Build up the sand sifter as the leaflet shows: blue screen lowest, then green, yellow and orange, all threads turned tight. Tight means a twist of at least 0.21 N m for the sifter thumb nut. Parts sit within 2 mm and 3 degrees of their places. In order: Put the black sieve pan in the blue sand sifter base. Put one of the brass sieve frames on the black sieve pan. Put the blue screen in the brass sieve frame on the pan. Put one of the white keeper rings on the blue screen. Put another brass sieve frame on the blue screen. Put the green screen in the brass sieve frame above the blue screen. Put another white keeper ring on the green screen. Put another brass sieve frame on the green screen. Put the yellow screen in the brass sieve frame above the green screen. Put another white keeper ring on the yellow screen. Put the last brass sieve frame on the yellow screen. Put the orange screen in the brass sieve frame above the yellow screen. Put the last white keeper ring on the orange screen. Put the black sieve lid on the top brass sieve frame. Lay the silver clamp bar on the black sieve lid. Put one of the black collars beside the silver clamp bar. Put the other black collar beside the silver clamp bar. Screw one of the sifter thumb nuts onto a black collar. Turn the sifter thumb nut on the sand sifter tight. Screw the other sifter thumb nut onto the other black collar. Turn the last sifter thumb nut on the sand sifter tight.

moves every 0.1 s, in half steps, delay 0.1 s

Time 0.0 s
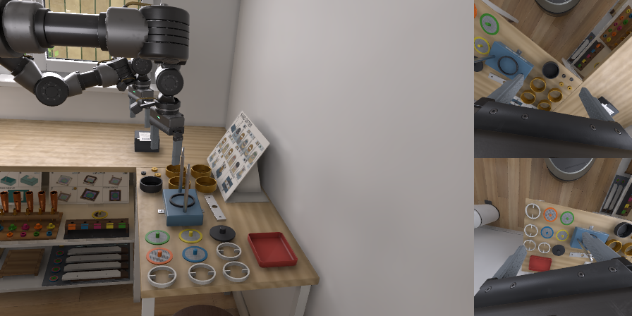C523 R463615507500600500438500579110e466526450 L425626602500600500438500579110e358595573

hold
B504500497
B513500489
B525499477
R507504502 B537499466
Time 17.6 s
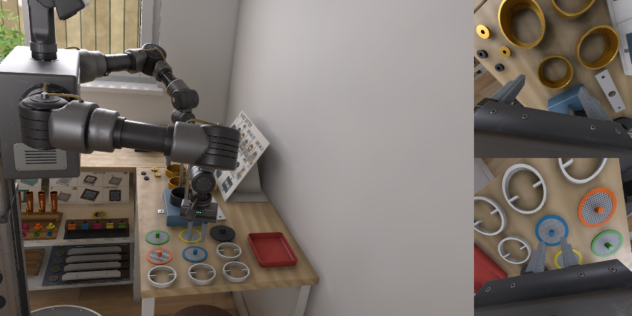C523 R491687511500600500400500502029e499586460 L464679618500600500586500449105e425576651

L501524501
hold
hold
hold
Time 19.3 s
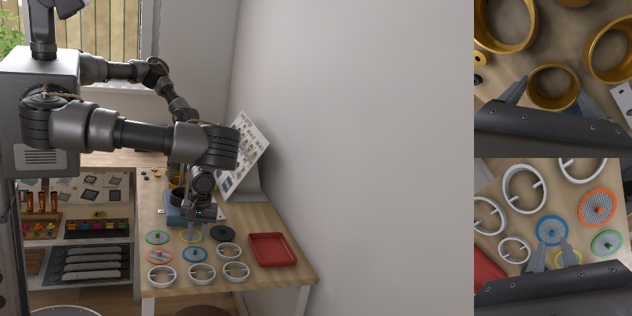C523 R491687511500600500400500502029e499586460 L465696617500600500585500448091e428588648

L500500500
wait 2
R499506496 L500484500
R501514492 L501466499
R499528490 L509436495
R502538493 L516416485e506442498
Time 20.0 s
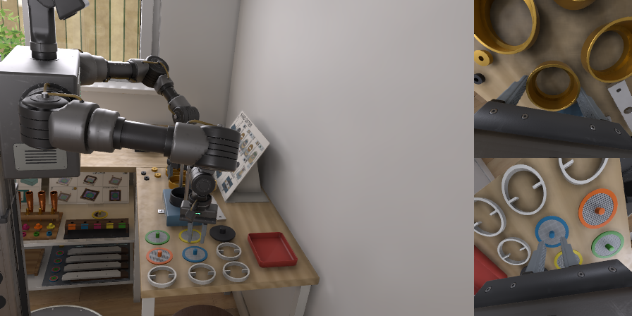C523 R491688511500600500400500502029e499587459 L465693618500600500586500448091e428586649

R500542497 L539412471e524438476
R499536499 L557422455
R500526500 L572436442
R501516499500498500471 L573446435
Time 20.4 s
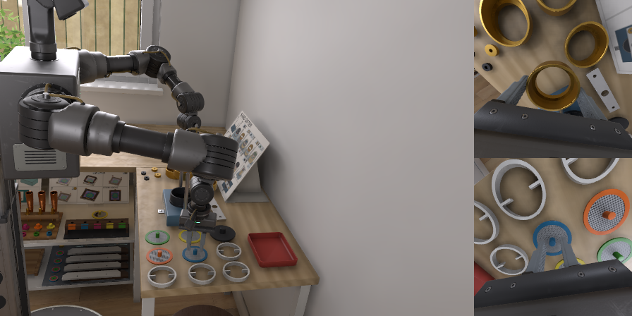C523 R490696510500600500400500502029e498592460 L472677612500600500585500448091e431575645

R500510500 L574452427
L567456422
R500502500 L559462413
L544470408
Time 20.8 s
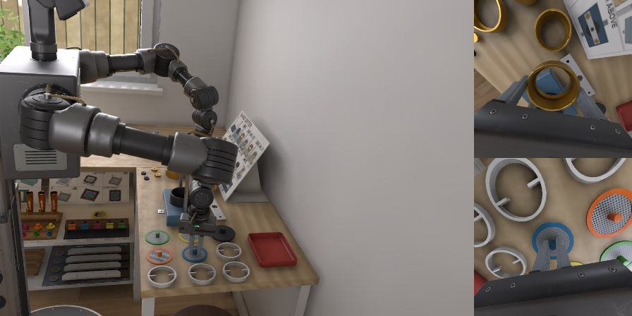C523 R491698510499600500400499501012e498594460 L486667598500600500585500448091e442571631

L513480406e531488438
L479492412500498500500e518490460
L439508431
L417522451
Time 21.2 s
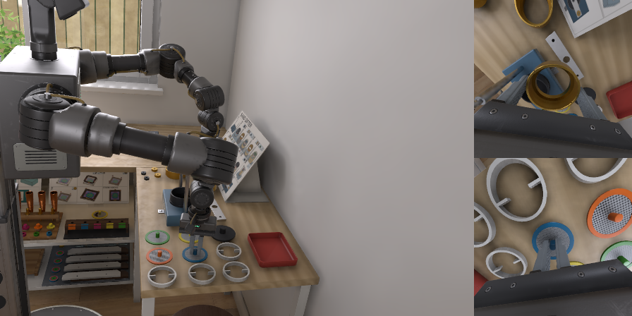C523 R491698510499600500400499501012e498594460 L490663580500600500586500448091e449569618

L415536473
L433544487
L459542496
L483530499
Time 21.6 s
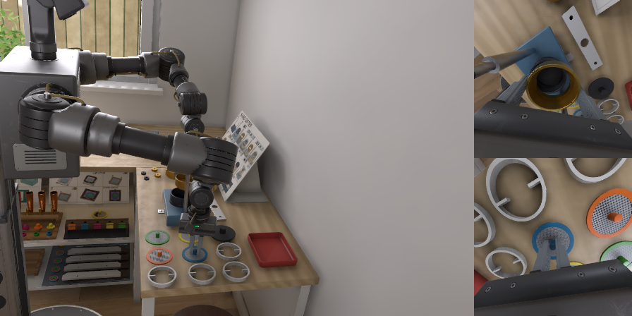C523 R491698510500600500400500501012e498594460 L475669573500600500586500449091e448573621

L497516500
hold
hold
hold
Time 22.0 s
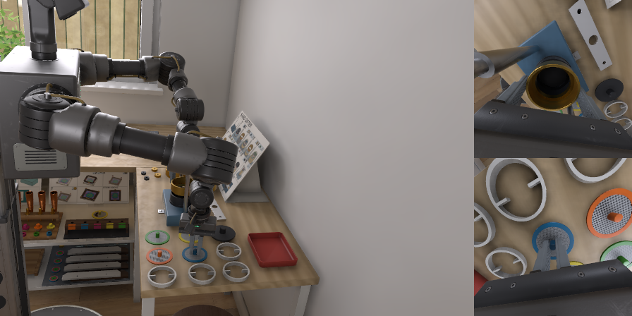C523 R491698510500600500400500501012e498594460 L472674573500600500586500449091e448577621

L500500500
L500504500
L500508500
L500510500
L500510500
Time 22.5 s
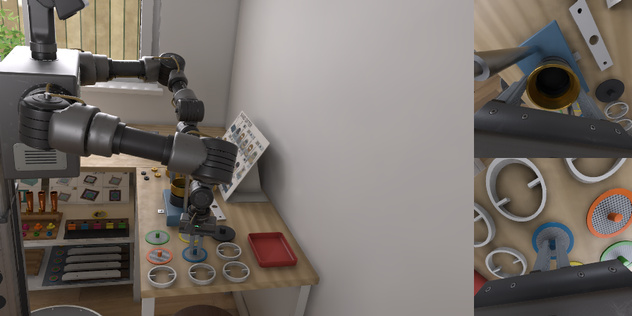C523 R491698510500600500400500501012e498594460 L472674573500600500586500449091e448577621

L500510500
L500510500
L500508500
hold
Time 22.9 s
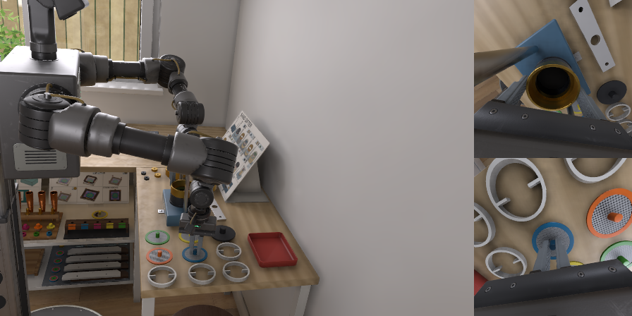C523 R491698510500600500400500501012e498594460 L473677573500600500586500449091e448579621

hold
L499500499
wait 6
L500500500500500500511
hold
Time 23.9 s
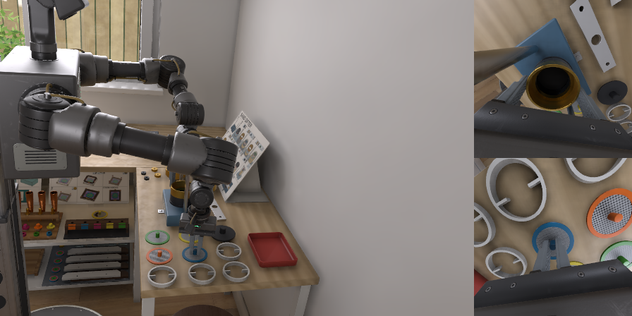C523 R491698510500600500400500501012e498594460 L472677573500600500586500449091e448580621

hold
hold
R500498500 L500496500
R499484501 L500482500
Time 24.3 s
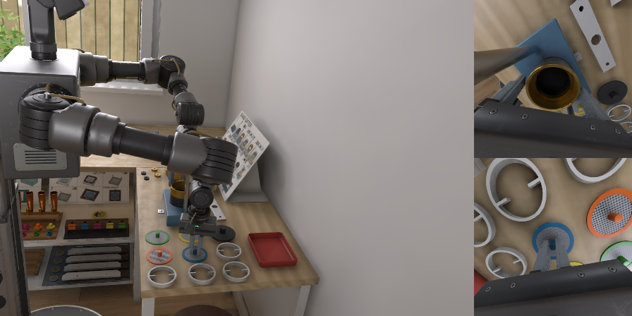C523 R491698510500600500400500501012e498594460 L472677573500600500586500449102e448580621

R501464504500498500500 L499464501
R507436523500490500500 L495436510
R513418545500482500500 L493416522
R517412565499474499500 L490410546500504500500
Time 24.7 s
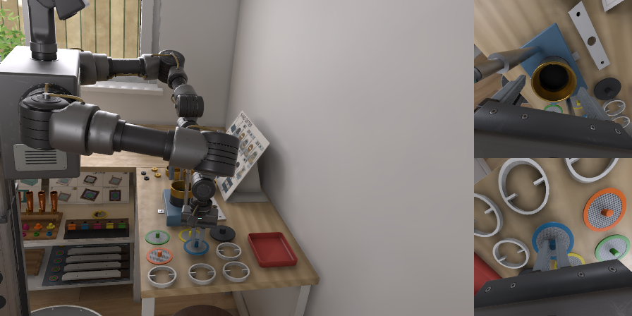C523 R492690512500600500400500497012e498590460 L472668574500600500586500449102e448575622

R519420579499470499500 L488422574500506500500e454422557
R519428588500464500500 L497448596500508500500e448432559
R516434590500462500500e484446578 L509476607500510500500e450458558
R514442589500462500500e479452579 L523510608499512501500
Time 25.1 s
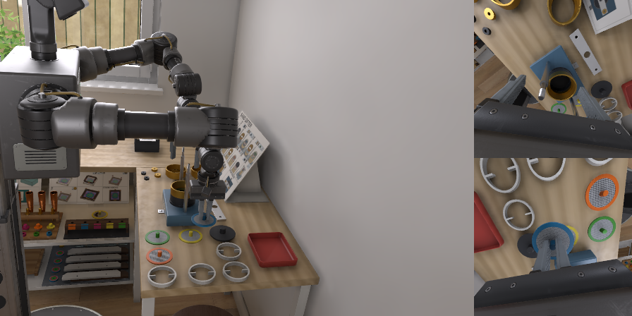C523 R495675526500600500402500478012e497578472 L471655587500600500584500446102e439561632

R510448590500462500500e474456582 L533534604500514500503e475530541
R503452588500460500500 L542556593500514500500e487548530
R496456589501460499500 L546568582500512500500
R489458590501460499500 L549576574501510499500
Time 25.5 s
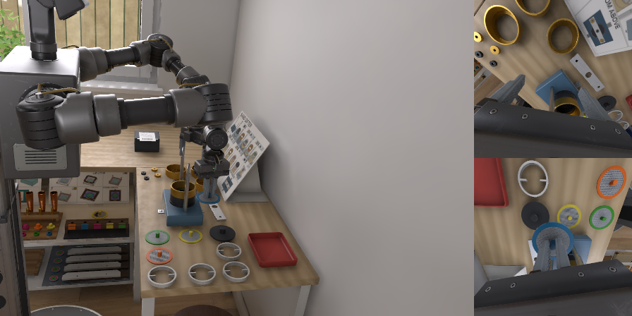C523 R497663546500600499414500450012e492569489 L478662609500600499578500437105e433564641

R477462592501460499500 L550580565501508499500
R460470591500462500500 L548576554501504499500
R442482588500462500500 L544570544
R423502570500466500500 L532554528
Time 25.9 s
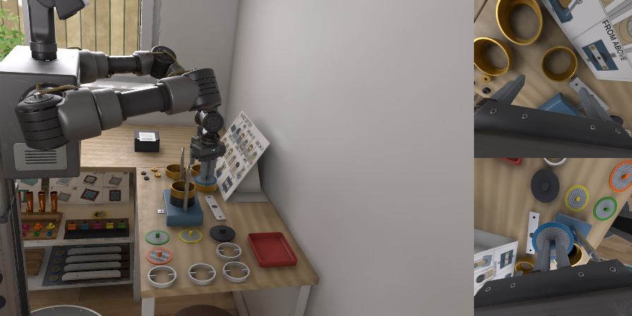C523 R491657564500600500431500428012e483564506 L487677622499600499575500434105e436575639

R413524550501470499500 L519536515
R421546525501476499500 L508516503
R440558508501482501500
R467552499e495528510 L501500499
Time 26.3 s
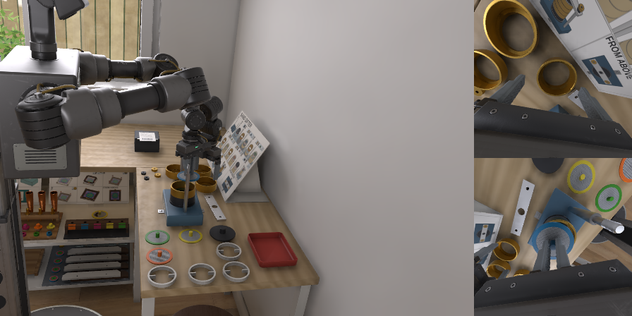C523 R475662573501600500446500416012e476567517 L490684625500600500575500434105e439582636

R486538499
R499518499
R499506499
hold
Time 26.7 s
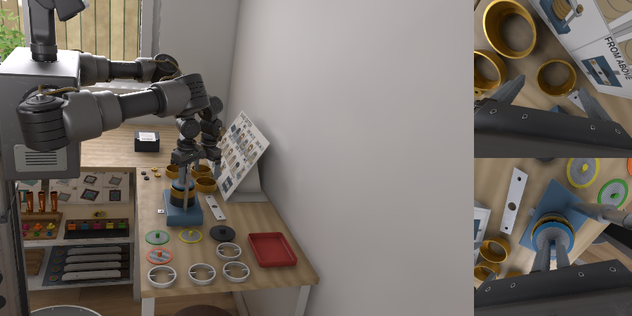C523 R472669573500600500448500414012e475572518 L491684625500600500575500434105e439582636

hold
hold
R501502499
R504504499
R504508499
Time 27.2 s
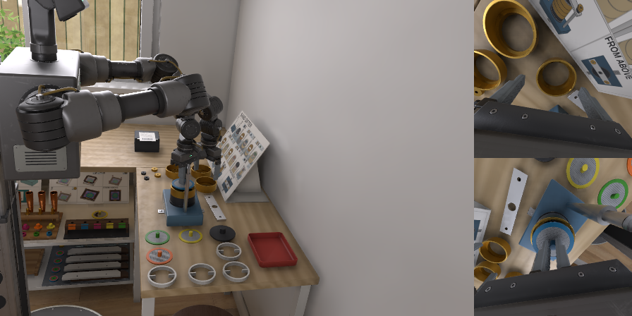C523 R472669573500600500448500415012e475572518 L491684625500600500575500434105e439582636

R501510499
R499512499
R500512500
R500512500
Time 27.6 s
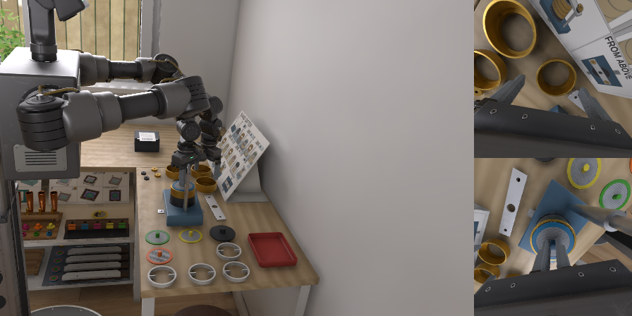C523 R473671573500600500448500415012e475573518 L491684625500600500575500434105e439582636

R500512500
R499512499
R499512499
R500512500
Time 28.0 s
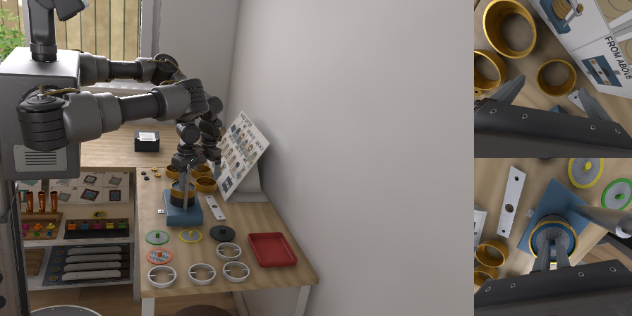C523 R473674573500600500448500415012e475575518 L491684625500600500575500434105e439582636

R500512500
R500512500
R500510500
R500506500
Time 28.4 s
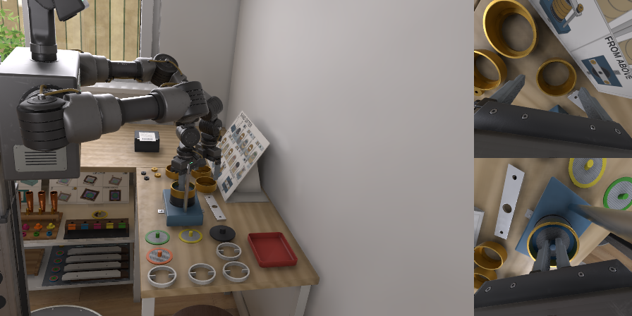C523 R473677573500600500448500415012e475577519 L491684625500600500575500434105e439582636

hold
R500502500e504508499
hold
hold
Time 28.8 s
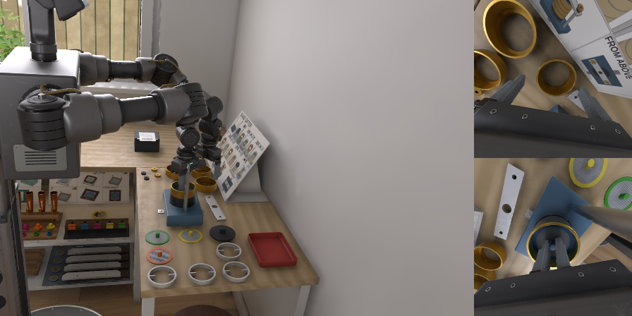C523 R473677573500600500448500415012e475578519 L491684625500600500575500434105e439582636

hold
R500502497500498500512
hold
hold
R500500500
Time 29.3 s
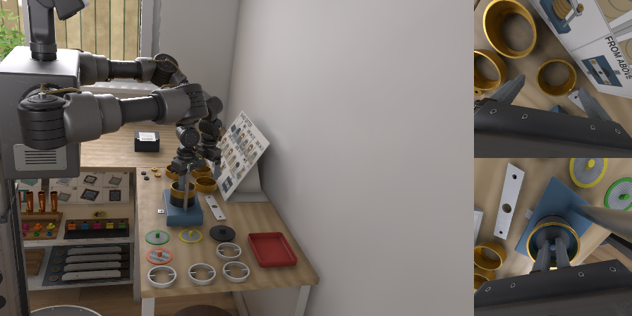C523 R473677573500600500449500414015e475578519 L491684625500600500575500434105e439582636

hold
hold
R500494500
R500478500
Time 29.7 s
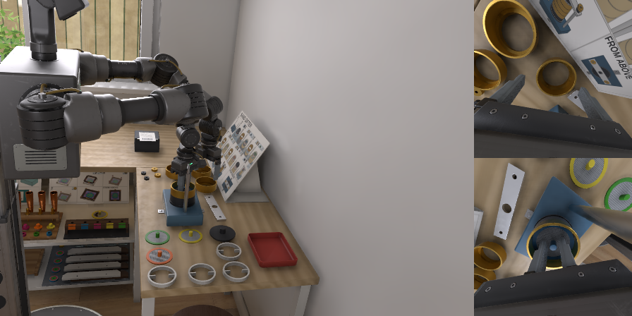C523 R473677573500600500449500414024e475578519 L491684625500600500575500434105e439582636

R501454499
R509426498
R526414490500498500500
R551420476500492500500
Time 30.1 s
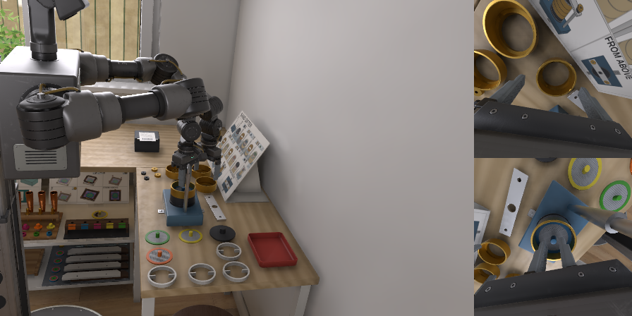C523 R473671573500600500449500414024e476573517 L491684625500600500575500434105e439582636

R573444459500484500500
R586476440500474500500 L501500499
R584508426500468500500
R577528418500464500500
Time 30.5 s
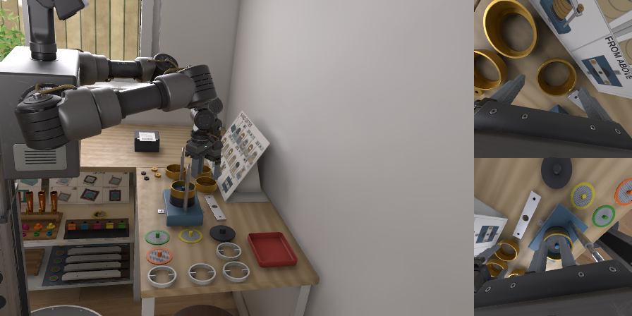C523 R486657566500600500458500409024e481563509 L491684625500600500575500434105e439582636

R566540418500462500491e535504440
R555546417500460500500
R546550416500460500500
R541554416500460500500
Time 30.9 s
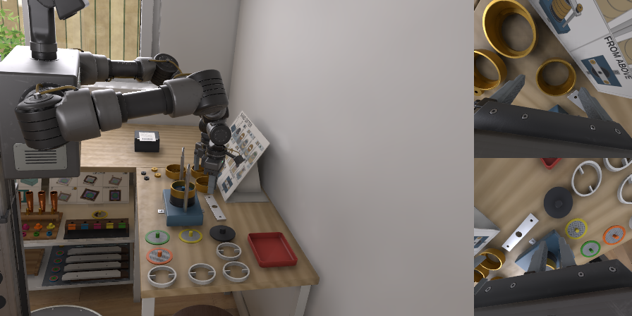C523 R500664549500600500483500401019e489564496 L491684625500600500575500434105e439582636

R541558413500460500500e530538434
R535562410500462500500e530554425
R533562410500468500500e526556424
R526558418499474499500
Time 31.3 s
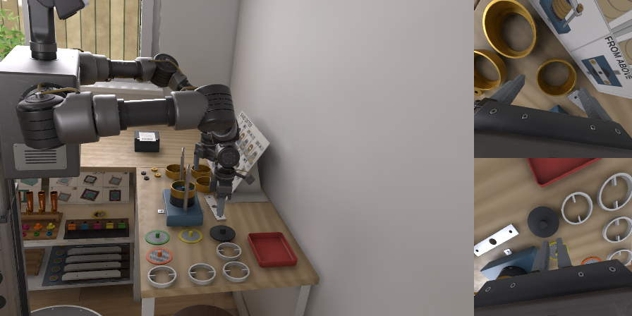C523 R508676532499600500511500401015e495571482 L491684625500600500575500434105e439582636

R519550430500482497500e514536443
R509534452501490499500e507530454
R505518472500496500500e507522472
R501508489
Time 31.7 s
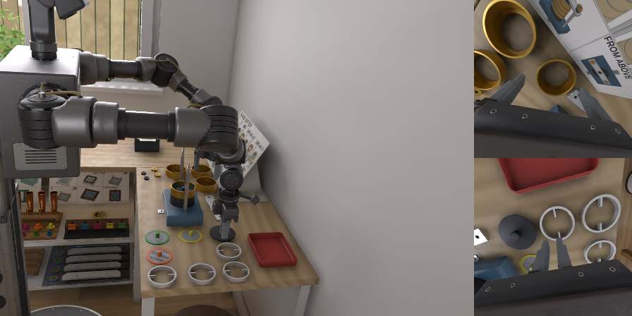C523 R512686518500600500524500403015e498579471 L491684625500600500575500434105e439582636

hold
hold
hold
R502506496
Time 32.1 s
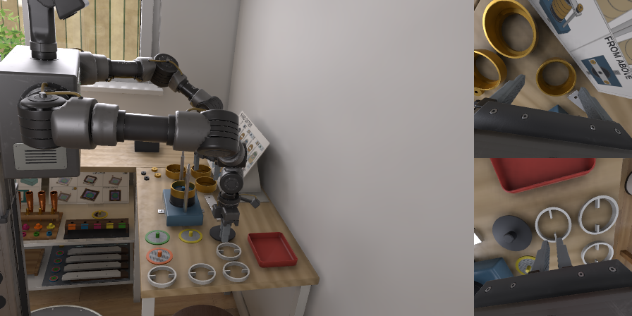C523 R513687516500600500525500403015e498580469 L491684625500600500575500434105e439582636

R502514490500502500500
R502530490
R502542493
R500546497
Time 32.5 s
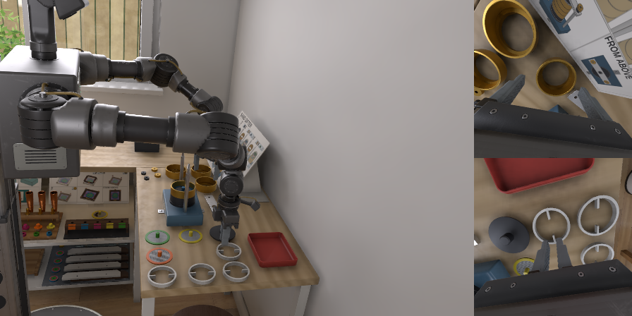C523 R513690515500600500524500403015e498583469 L491684625500600500575500434105e439582636

R500542500
R500530500
R500518500500500500485
R500508500
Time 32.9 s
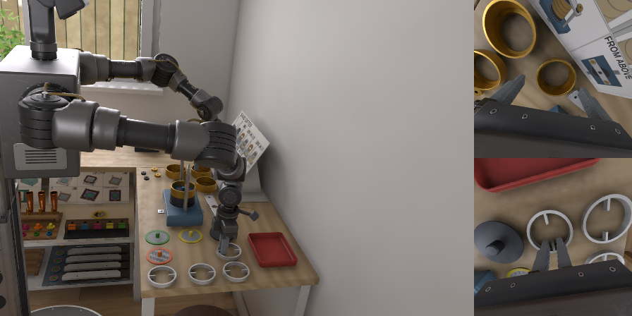C523 R513698515500600500524500403015e497589470 L491684625500600500575500434105e439582636

hold
R500502500
R500502500
hold
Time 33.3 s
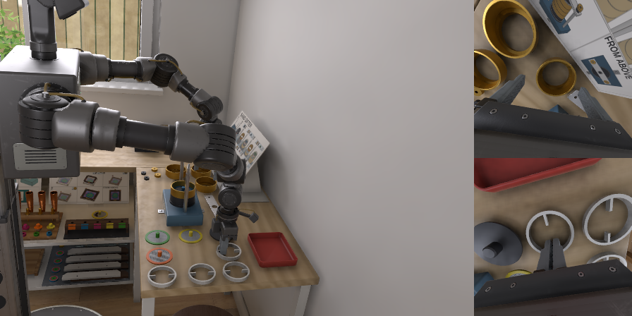C523 R513699515500600500524500403003e497590471 L491684625500600500575500434105e439582636

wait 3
R500484500 L504518496
R498464504 L507534493
R497436524 L506542492
R492420545500500500500 L504536496
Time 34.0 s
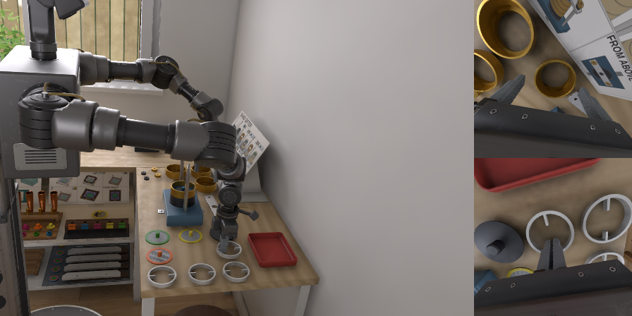C523 R513696515500600500524500403003e498588470 L492687624500600500575500434105e440584634

R484414570 L501530499
R478418584 L499528501
R474426592e481452573 L500520500
R471432595 L500514500500500500476
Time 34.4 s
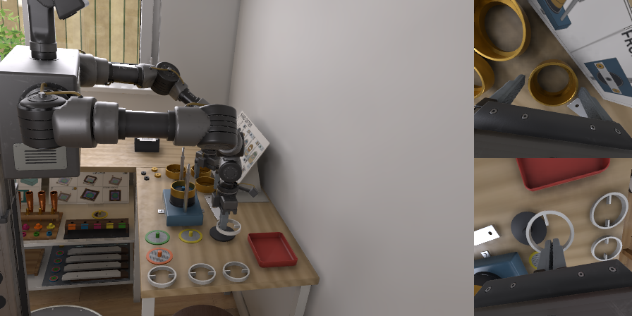C523 R510680527500600500524500403003e496578477 L492694624500600500575500434105e441589632

R467436596 L500506500
R462440593 L500502500
R456442592 L500500500
R450446592 L500500500
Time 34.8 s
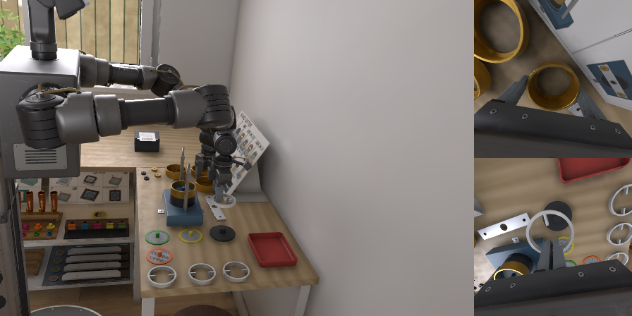C523 R504667546500600500524500403003e491570493 L492696624500600500575500434090e441591631

R441450590
R431456585500498500500
R417464576
R408478562
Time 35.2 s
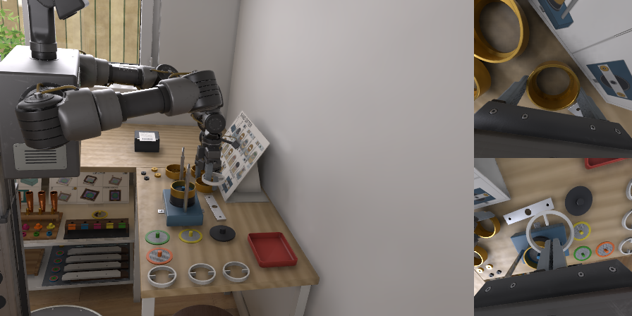C523 R492657564500600500524500403003e482565507 L492696624500600500575500434090e442591631

R399504536e472498535
R403530514
R428556497
R458570492
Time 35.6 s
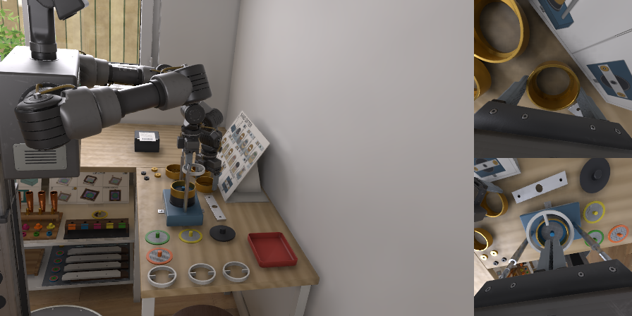C523 R476656573500600500524500403003e476565515 L492696624500600500575500434090e442591631

R482564492
R495542497
R500520500
R500506500
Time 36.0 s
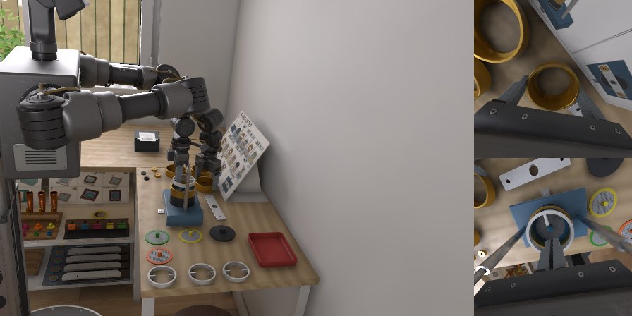C523 R468668571500600500524500403003e477573517 L492696624500600500575500434090e441591632

hold
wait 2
R500500500
R500504500500502500500
R499508501
